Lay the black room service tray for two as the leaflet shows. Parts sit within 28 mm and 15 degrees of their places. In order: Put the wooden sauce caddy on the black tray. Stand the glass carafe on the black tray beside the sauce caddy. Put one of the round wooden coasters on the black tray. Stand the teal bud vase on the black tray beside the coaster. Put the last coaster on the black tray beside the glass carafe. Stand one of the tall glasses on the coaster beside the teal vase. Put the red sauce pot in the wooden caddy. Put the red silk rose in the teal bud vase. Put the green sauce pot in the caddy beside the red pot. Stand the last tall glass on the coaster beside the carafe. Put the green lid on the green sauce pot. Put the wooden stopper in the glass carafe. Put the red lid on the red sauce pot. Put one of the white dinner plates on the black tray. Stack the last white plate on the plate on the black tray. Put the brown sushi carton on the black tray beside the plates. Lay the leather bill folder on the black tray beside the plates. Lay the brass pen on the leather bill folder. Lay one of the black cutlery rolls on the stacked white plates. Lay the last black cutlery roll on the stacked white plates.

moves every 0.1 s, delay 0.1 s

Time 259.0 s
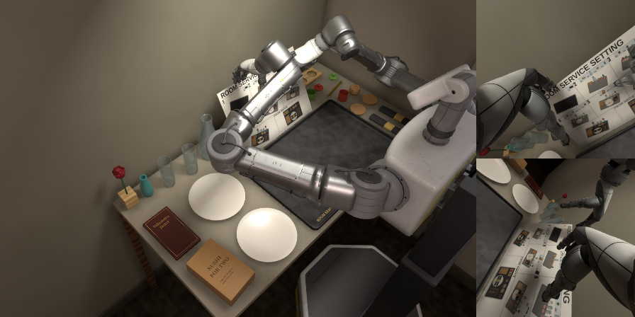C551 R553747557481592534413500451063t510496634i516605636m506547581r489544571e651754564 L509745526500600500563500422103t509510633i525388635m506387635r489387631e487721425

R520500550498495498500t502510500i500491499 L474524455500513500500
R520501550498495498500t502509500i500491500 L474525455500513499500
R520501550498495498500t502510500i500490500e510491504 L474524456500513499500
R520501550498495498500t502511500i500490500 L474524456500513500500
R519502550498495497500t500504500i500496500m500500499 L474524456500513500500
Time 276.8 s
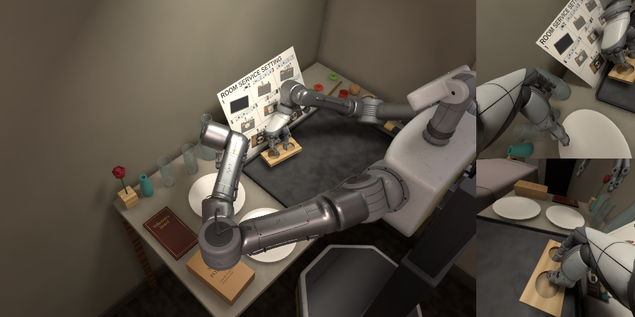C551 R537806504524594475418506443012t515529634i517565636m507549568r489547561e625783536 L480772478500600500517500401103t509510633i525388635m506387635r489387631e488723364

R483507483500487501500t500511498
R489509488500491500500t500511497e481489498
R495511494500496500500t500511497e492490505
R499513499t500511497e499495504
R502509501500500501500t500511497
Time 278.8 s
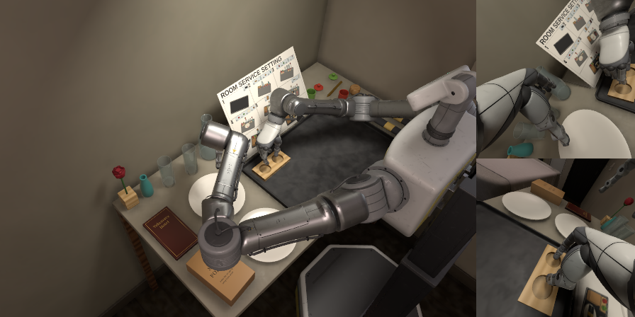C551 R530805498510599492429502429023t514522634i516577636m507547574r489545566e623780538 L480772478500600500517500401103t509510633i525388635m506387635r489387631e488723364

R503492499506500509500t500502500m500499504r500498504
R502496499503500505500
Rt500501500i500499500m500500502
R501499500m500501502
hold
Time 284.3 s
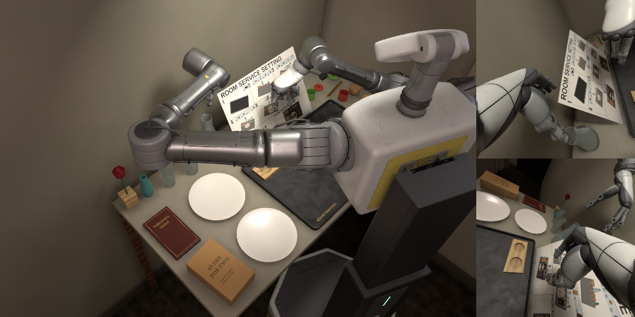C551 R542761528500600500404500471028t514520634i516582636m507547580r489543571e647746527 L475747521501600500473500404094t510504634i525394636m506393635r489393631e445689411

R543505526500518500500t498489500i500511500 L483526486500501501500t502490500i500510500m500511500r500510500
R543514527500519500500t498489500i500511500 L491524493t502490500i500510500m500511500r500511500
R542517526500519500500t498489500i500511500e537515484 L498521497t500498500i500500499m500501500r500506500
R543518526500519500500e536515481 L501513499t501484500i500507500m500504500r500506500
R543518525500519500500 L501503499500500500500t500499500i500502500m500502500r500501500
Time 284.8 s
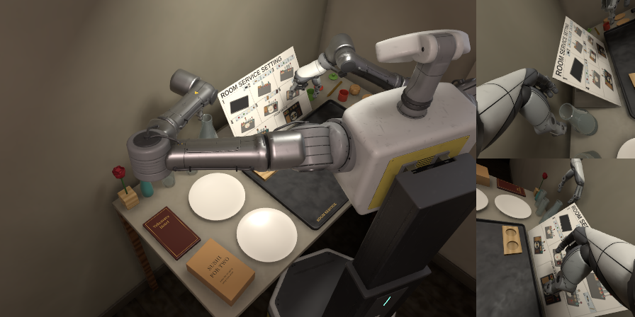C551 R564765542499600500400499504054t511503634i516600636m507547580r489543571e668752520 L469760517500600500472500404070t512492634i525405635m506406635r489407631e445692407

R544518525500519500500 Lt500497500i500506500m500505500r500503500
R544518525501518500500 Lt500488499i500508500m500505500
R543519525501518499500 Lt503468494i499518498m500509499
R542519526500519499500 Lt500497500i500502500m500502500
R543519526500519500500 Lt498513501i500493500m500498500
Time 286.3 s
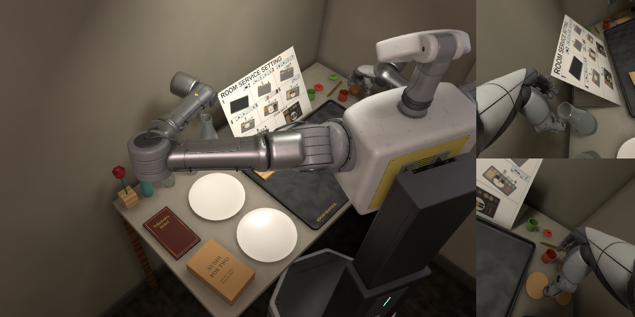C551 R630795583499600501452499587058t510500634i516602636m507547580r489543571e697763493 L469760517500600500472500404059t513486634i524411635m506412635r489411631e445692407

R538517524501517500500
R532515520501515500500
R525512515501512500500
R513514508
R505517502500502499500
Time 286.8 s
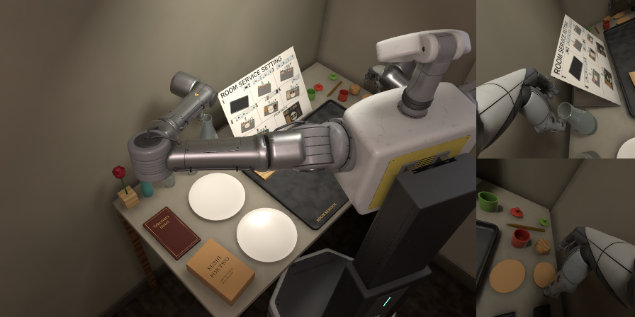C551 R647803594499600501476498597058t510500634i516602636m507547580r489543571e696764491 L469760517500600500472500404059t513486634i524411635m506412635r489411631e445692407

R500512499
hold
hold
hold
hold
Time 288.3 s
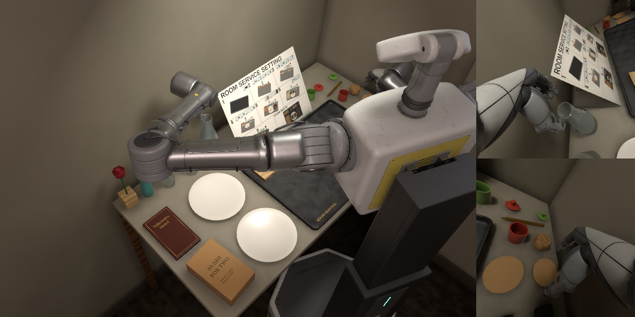C551 R647807594500600501476499597058t510500634i516602636m507547580r489543571e694765491 L469761517500600500472500404056t513485634i524412635m506412635r489412631e445693407

L502525499t501495500i500505500m500505500r500505500
L501523499t501496500i500504500m500505500r500505500
L501519498i500504500m500505500r500505500
L501513498t501497500i500504500m500505500r500505500
L502506499t501496500i500504500m500505500r500505500
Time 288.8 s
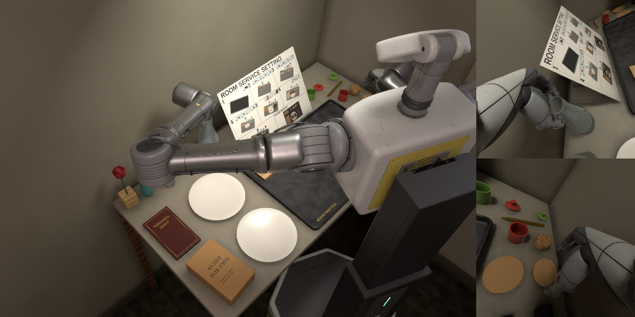C551 R647807594500600501476499597058t510500634i516602636m507547580r489543571e694765491 L469772516500600500472500404042t514478634i524419635m506421635r489420631e446700408

Li500504500m500505500r500505500
L501499499t500501500i500504500m500505500r500505500
Li500504500m500499500r500505500
Lt500498500i500499501m500501500
Lt502483497i500505499m500504499
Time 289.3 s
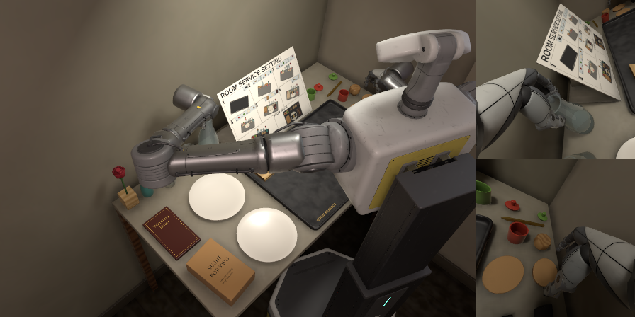C551 R647807594500600501476499597058t510500634i516602636m507547580r489543571e694765491 L469773516500600500472500404038t514479634i525424635m506424636r489428631e446700408

Lt503471492i499513496m500509497
Lt503468490i499517495m500511497
Lt503469490i498518495m500511496
Lt503469490i498519495m500513496r500501500
Lt503469490
Lt503469490
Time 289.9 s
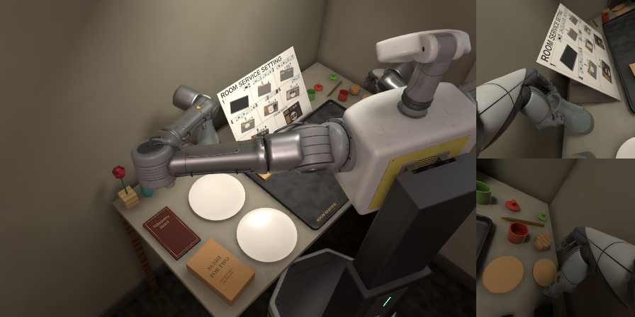C551 R647807594500600501476499597058t510500634i516602636m507547580r489543571e694765491 L469773516500600500472500404033t514474634i525425635m507425636r489430631e446700408

L501497500t503468490
L501488500t503468490
L501474499t503468490
L501457499t503465487i498521493m499514495
L501444499t503465487
L504439499t503465487
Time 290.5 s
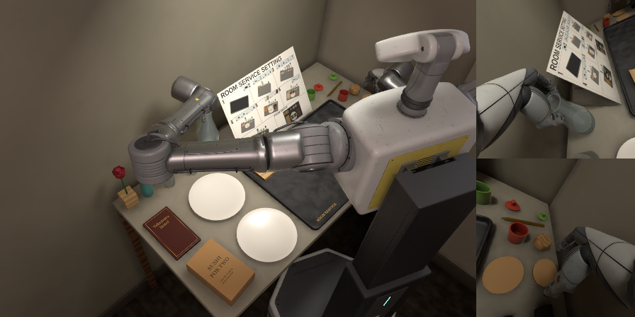C551 R647807594500600501476499597058t510500634i516602636m507547580r489543571e694765491 L469759516500600500472500404033t515474634i525424635m506425636r489430631e445691407

L505438500500501500500t503465487
L506439500t503465487
L506439500t503466488
L506439500500501500500t503466488e502476504
L506438500t503466488
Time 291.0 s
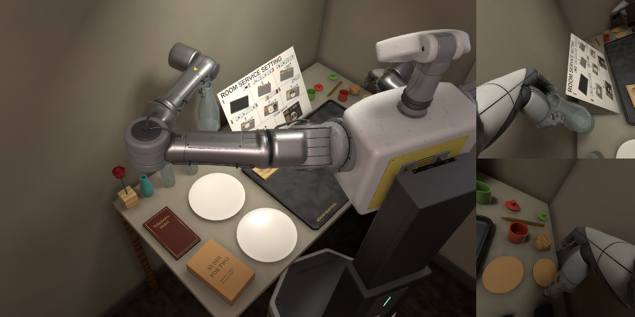C551 R647807594500600501476499597058t510500634i516602636m507547580r489543571e694766491 L471728517500600500471500404033t515474634i526424635m506424636r489430631e446677406

L508439500500501500500t503465488
L513442500500502500500t503465488
L526453502500504500500t503465488
L540468504499506500500t503465488
L549492505499508500500t503465488
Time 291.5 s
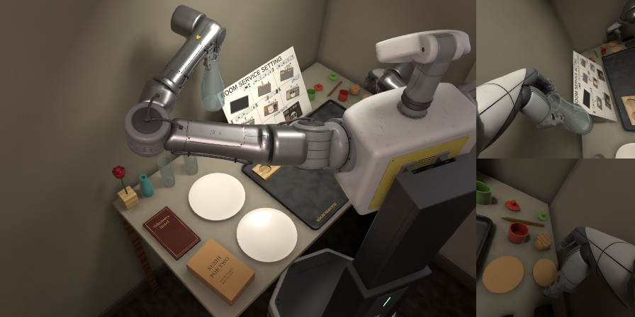C551 R647807593500600501476499597058t510500634i516602636m507547580r489543571e694766491 L482703518500600500465500406033t515474634i526424635m506425636r489430631e446671412

L552513505500509499500t503465487m500514495
L550528505500508499500t503465487e499518526
L546534504500508500500t503465488
L545536503501508500500t503465488
L545537503501507499500t503465488
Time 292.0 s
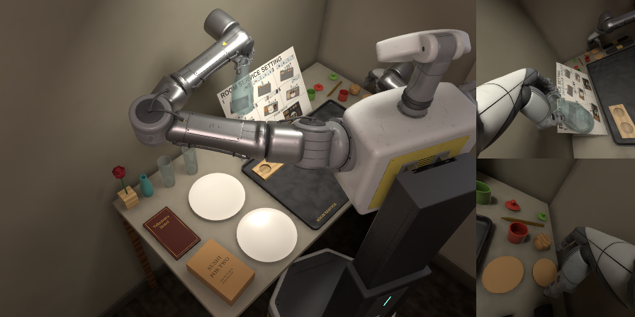C551 R647807594500600501476499597058t510500634i516602636m507547580r489543571e694765491 L506717521499600500452499412033t515474634i526424635m507425636r489430631e446681426

L545536504500507499500t503465487
L545537504500507500500t503465487
L545536504500507500500t503465488
L545536503501507499500t503465488
L545536503501508499500t503465488
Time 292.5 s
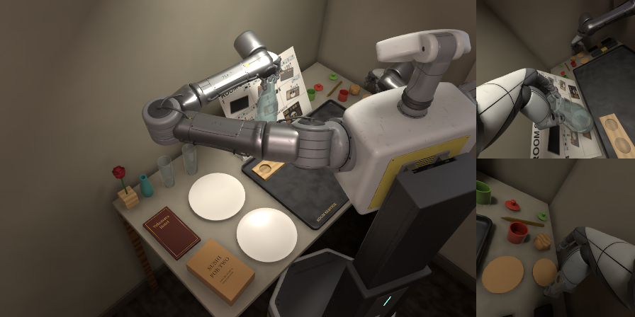C551 R647807594500600501476499597058t510500634i516602636m507547580r489543571e694765491 L530737523500600500441500419033t515474634i526424635m507425636r489430631e451699443

L544536503501508500500t503465487
L544536503500507500500t503465487
L544535504500507500500t503465488
L543533504501507500500t503465488
L539531503501507500500t503465488
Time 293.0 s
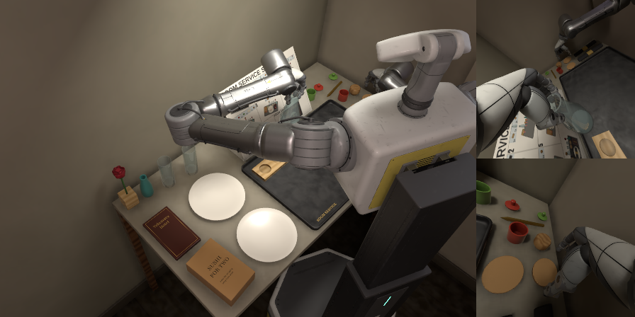C551 R647807594500600501476499597058t510500634i516602636m507547580r489543571e694765491 L552756526500600500431499428033t515474634i526424635m507425636r489430631e463718458

L526530500t503465487
L513528499500502499500t503465487
L503523498t503465487
L499518499t503465488
L499509499501500500500t503465488
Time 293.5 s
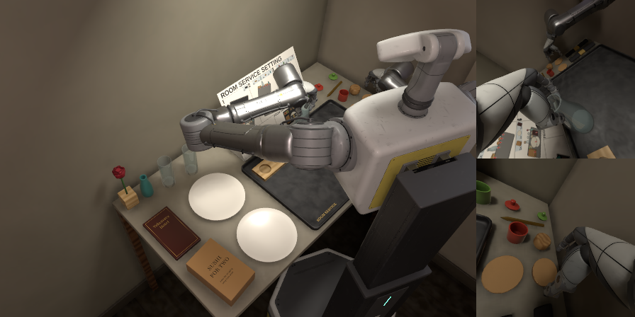C551 R647807594500600501476499597058t510500634i516602636m507547580r489543571e695765491 L560771526500600499428500431033t515474634i526424635m507425636r489430631e469728460

Lt503465488
Lt503465487
Lt503465487
Lt503465488
Lt503465488
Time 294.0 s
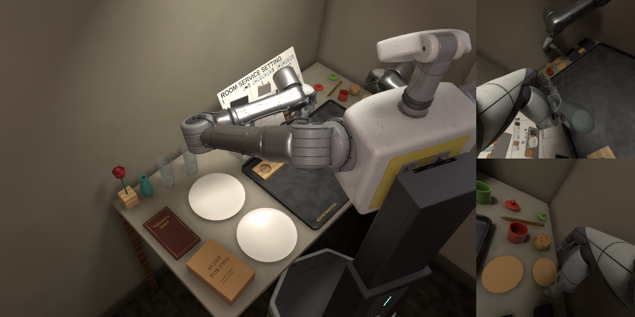C551 R647807594500600501476499597058t510500634i516602636m507547580r489543571e695765491 L560772527500600500428500431033t515474634i526424635m507425636r489430631e469729459

L499498498t503465488
L498498498t503465488
Lt503465488
Lt503465488
Lt503465488
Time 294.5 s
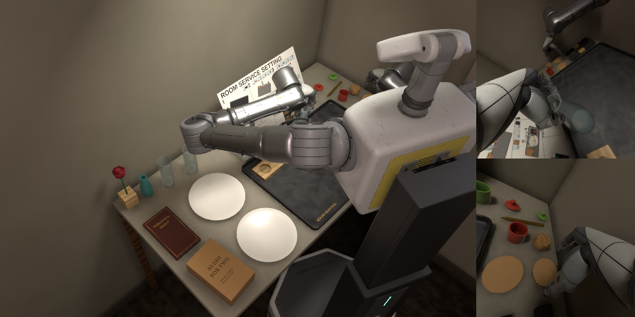C551 R647807594500600501476499597058t510500634i516602636m507547580r489543571e695765491 L559772526500600500428500431033t515474634i526425635m507425636r489430631e469729459

Lt503465488
R500503498 Lt503465487
R501510497 Lt503465487
R501516497501500500500 Lt503465488
R500517497 Lt503465488
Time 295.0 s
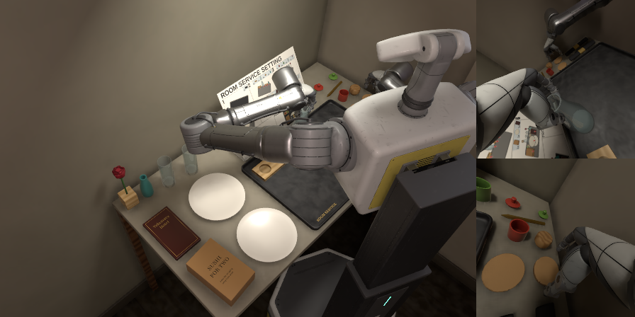C551 R647811593500600501476499597058t510500634i516602636m507547580r489543571e694767489 L559772526500600500428500431033t515474634i526424635m507425636r489430631e469729459

R499514498 Lt503465487
R499511499 Lt503465487
R500507499 Lt503465487
Lt502465488
Lt502465488
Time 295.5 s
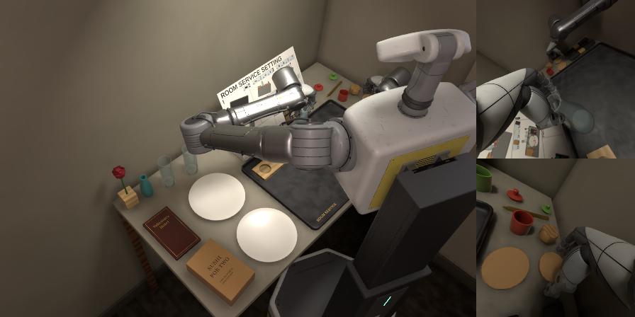C551 R647817593500600502476498597058t510500634i516602636m507547580r489543571e692768488 L559772526500600500428500431033t515474634i526424635m507425636r489430631e469729459

Lt502465487
Lt502465487
R500500499t500502500i500499500 L500499498t501482495i498511497m500507497
Rt501503500i500497500 L500500498t500500501i500501500m500501500
R500501499 Lt500501500i500499500m500499500r500499500
Rt501504500i500497500 L500499499
Rt501505500i500497499 L500493499t500499499i500499500m500499500r500498500
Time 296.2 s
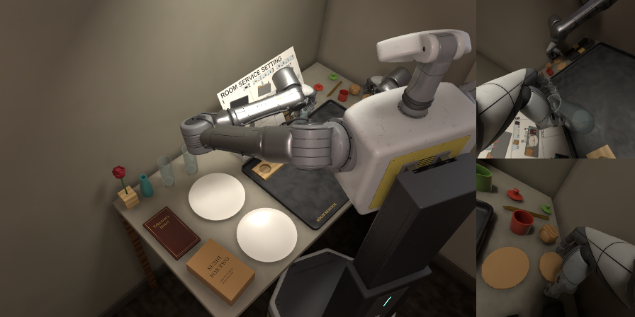C551 R647817593500600502476499597056t510501634i516599636m507547580r489543571e692768489 L560772526500600500428500431038t514477635i526423635m507423636r489429631e469729459

R500500499 L500481499t500500499i500499500m500499500r500498500
Rt501506501i500497500 L497468498500499500500t499504500i500495500m500495500r500494500
Rt501507500i500494500 L492459496500498500500t499508499i500491499m500492499r500488500e488469505
Ri500494500 L485465493501497501500t498509500i499490500m500491499r500486500e485472497
Ri500495500 L479479490501496501500t499506500i499494500m500495500
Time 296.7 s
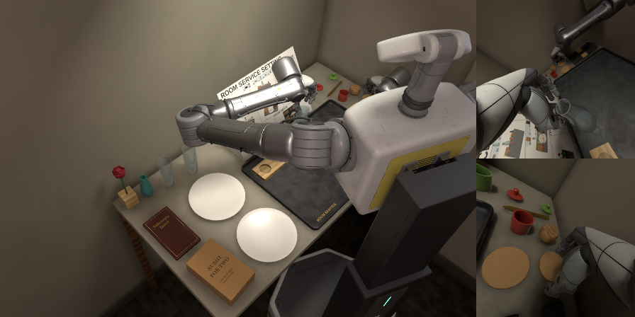C551 R647817593500600501476499597049t511504633i516591635m507547580r489543571e692768489 L556757525499600501430500429053t513483634i525414635m507415635r489417631e464719460

Rt501507500i500494500 L481493491500497500500t500502500i499499500m500498500
Rt501507501 L490498495500498500500i500502500
Rt500502501i500499500
Rt500506501i500496500m500500499
Rt500508500i500495500m500500497r500500497
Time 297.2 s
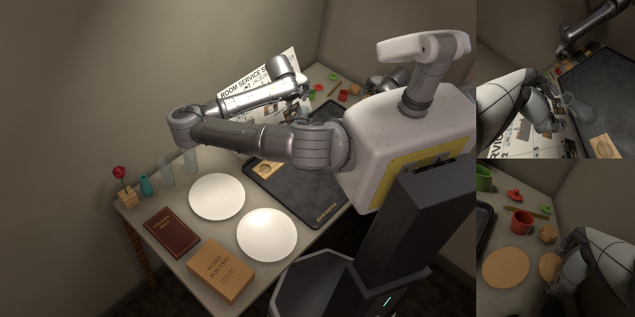C551 R647817593500600502476498597046t511506634i516588635m507547580r489543571e692768489 L551755523499600501432500426055t513485634i525414635m507413635r489413631e461717456

Rt500508500m500500496
Rt501508500r500500497
Rt500508500m500500497r500500497
Rt500508500i501495500m500500497r500500497
Rt500507500m500500497r500501497
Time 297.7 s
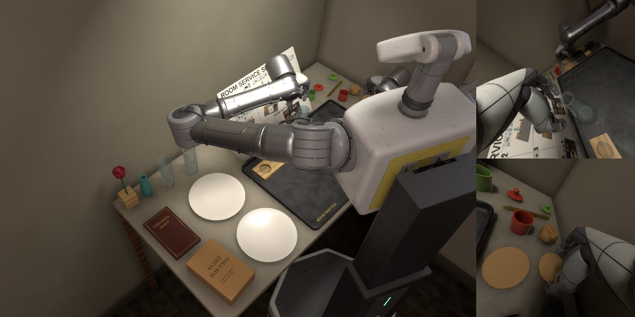C551 R647817593500600501476499597045t511506634i516588635m507547574r489543566e692768489 L551755523499600501432500426055t513485634i525414635m507413635r489413631e461717456

hold
hold
hold
Rt500508500m500501499r500501499 L500500500
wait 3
R500496499 L490498494500498500500t499503500i500496500m500497500r500497500
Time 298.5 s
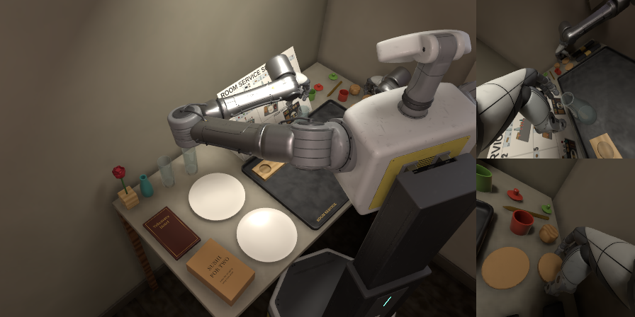C551 R647817593500600502476499597045t511506634i517588636m507548572r489545563e692768489 L551755523499600501432500426055t513485634i525414635m507413635r489413631e461717456

R500491499 L478497490501496501500t499505500i500495500m500496500r500495500
R500482499 L464499484502493501500m500496500
R498475497 L454503479502491501500r500498500
R488469491500501500500 L449506476502489502500
R477468484500502500500 L449507477502489502500
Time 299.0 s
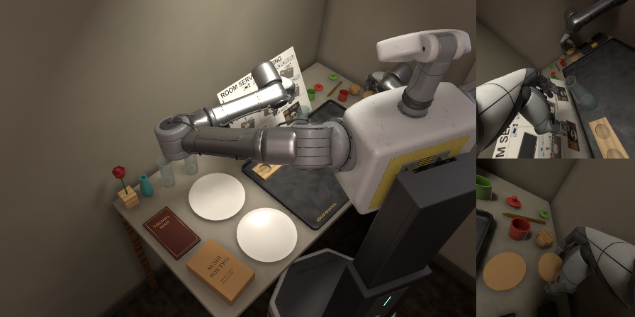C551 R646807592500600502477498597045t511507634i517588636m507548572r489545563e694767489 L533756515497600504443501418065t512490634i525409635m507409635r489408631e452713436

R465475477500503500500 L450508478501490502500
R456486471500504500500 L449508478501490503500
R451495468500504500500 L449508478501489503500
R451500468500504500500 L450508478502489503500
R451505468499504500500 L450508479502490503500
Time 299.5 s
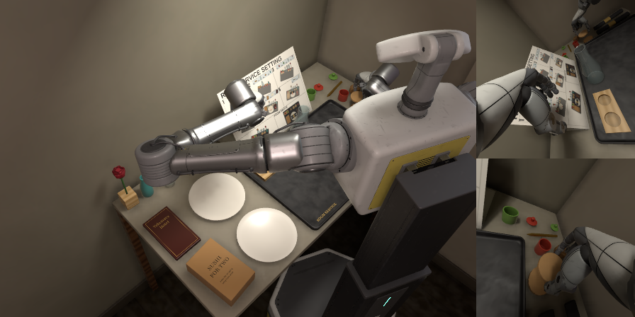C551 R624801578500600503483497599045t511507634i517588636m507548572r489545563e682774485 L506761505492600506459502409065t512490634i525409635m507409635r489408631e446703408

R452509468499504500500e466513489 L451508478501490503500
R453511469500504500500e466512488 L451507478501489503500
R454512469500504500500e465511487 L451507479501489503500
R455511470499504500500e465510487 L450507479501489503500
R459509473499503500500e474505494 L450507479501490503500
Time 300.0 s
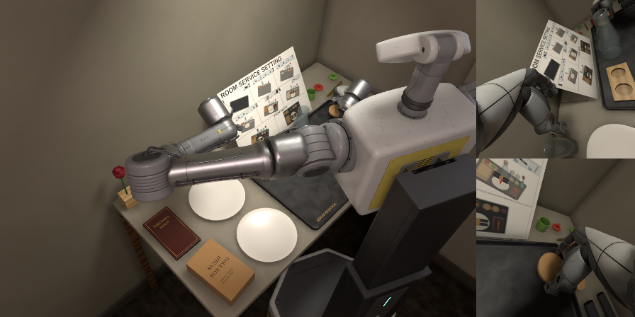C551 R599806562500600502491498600045t511507634i517588636m507548572r489545563e664780478 L479765494487599506477503403065t512490634i525409635m507409635r489408631e447687389

R470510480500502500500e488500502 L451507479501490503500
R483514488e496499502 L452507479501489503500
R494516495500501501500e499501498 L452507479501489503500
R499517498 L451507479501490503500
R501510499 L451507478500490503500
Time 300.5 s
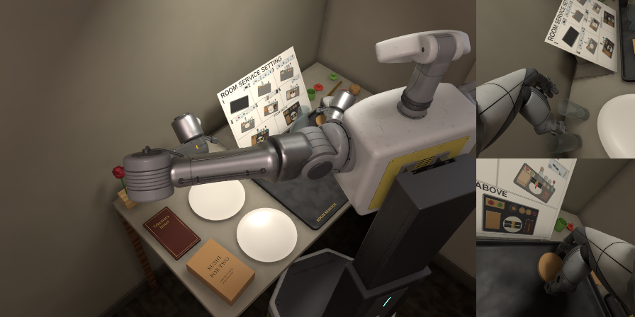C551 R589814556500600502494498600045t511507634i517588636m507548572r489545563e660781477 L452769483482598505495504400065t512490634i525409635m507409635r489408631e451675381

R501503499 L450507478500489503500
L451507479500489503500
L452508479501490504500
L455512480501490504500
L458517481500491503500
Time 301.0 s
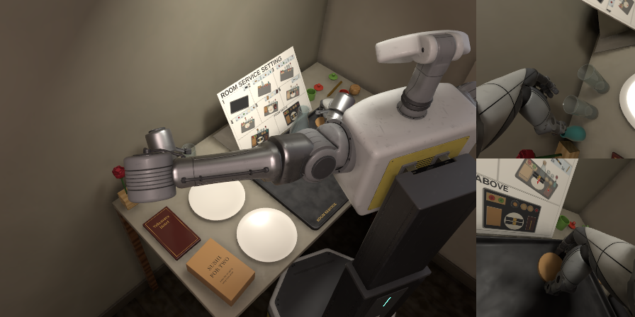C551 R589815556500600502493498600045t511507634i517588636m507548572r489545563e660781477 L426774473476597501514505401065t512490634i525409635m507409635r489408631e452675377

L467521485500493502500
L476523489500494502500
L485522493500496502500
L492518495
L497510497500499501500
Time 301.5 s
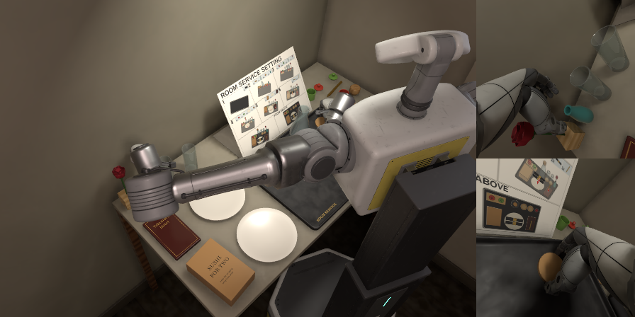C551 R589815556500600502493498600045t511507634i517588636m507548572r489545563e660781477 L413786468474597499522505403065t512490634i525409635m507409635r489408631e452687375

hold
hold
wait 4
L502498499
L503498499
hold
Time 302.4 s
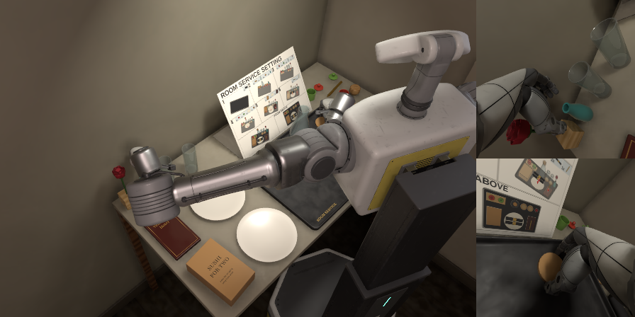C551 R589815556500600502493498600045t511507634i517588636m507548572r489545563e660781477 L413787467474596499523505403065t512490634i525409635m507409635r489408631e452689374

hold
hold
L502511499
L502524499
L502532500
L501533499
